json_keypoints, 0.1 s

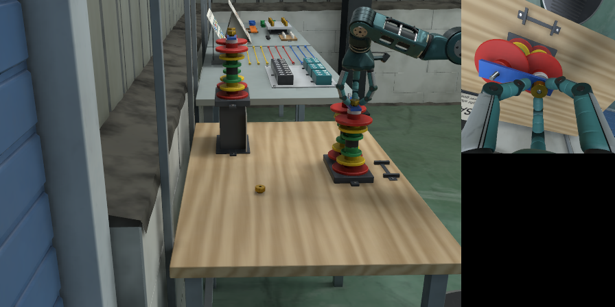R 499 -125 244, 2 0 -100, 18 98 0, 30, tips 0 -23 151, 20 11 151, -21 12 152. Base. Camera 858 1431 650, 1 -94 -35, -100 0 -1
{"arm": {"points": [497.4, -125.7, 363.9, 494.7, -150.1, 243.8, 503.7, -100.9, 244.1], "thumb": [0.0, -22.7, 151.4], "index": [19.7, 11.4, 151.2], "middle": [-21.2, 12.2, 152.4]}, "base": [0.0, 0.0, 0.000]}

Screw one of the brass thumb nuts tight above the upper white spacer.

{"arm": {"points": [498.1, -125.4, 362.6, 504.8, -148.4, 242.5, 494.6, -100.7, 242.8], "thumb": [0.0, -22.8, 151.4], "index": [18.5, 10.1, 150.4], "middle": [-20.2, 11.2, 151.4]}, "base": [0.1, 0.0, 0.000]}
